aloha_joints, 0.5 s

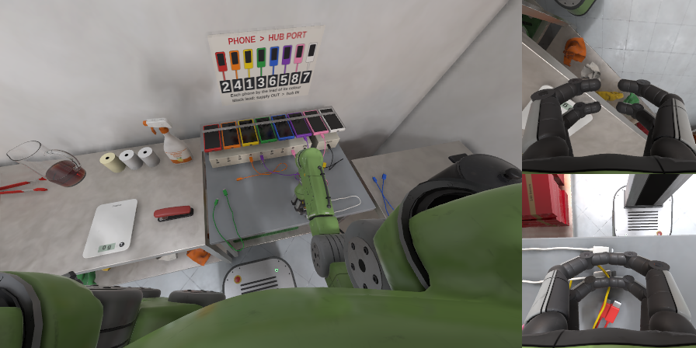R joints 9 -38 83 49 104 160 8, 318 -255 20, -41 -1 -91, -1 100 -1, 0, tips 20 -4 130, 18 5 131, -18 5 129, -18 -5 129. L joints 75 -31 85 57 123 143 3, 175 555 103, 0 0 -100, -71 71 0, 21, tips 18 18 131, 18 -18 130, -18 -19 130, -18 19 131. Torso joints 709. Base. Camera 99 -13 741, 52 -11 -85, -20 -98 0
[1.312, -0.541, 1.480, 0.995, 2.155, 2.504, 0.059, 0.17, 0.018, 0.018, 0.131, 0.018, -0.018, 0.130, -0.018, -0.019, 0.130, -0.018, 0.019, 0.131, 0.162, -0.670, 1.440, 0.858, 1.820, 2.797, 0.145, 0.00, 0.020, -0.004, 0.130, 0.018, 0.005, 0.131, -0.018, 0.005, 0.129, -0.018, -0.005, 0.129, 0.709, 0.000, 0.000, 0.000]

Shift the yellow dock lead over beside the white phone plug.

[1.312, -0.541, 1.480, 0.995, 2.155, 2.504, 0.059, 0.16, 0.018, 0.018, 0.130, 0.018, -0.018, 0.130, -0.018, -0.019, 0.130, -0.018, 0.019, 0.131, 0.153, -0.671, 1.443, 0.848, 1.818, 2.808, 0.147, 0.00, 0.019, 0.019, 0.109, 0.018, -0.030, 0.095, -0.018, -0.026, 0.099, -0.018, 0.027, 0.098, 0.709, 0.000, 0.000, 0.000]
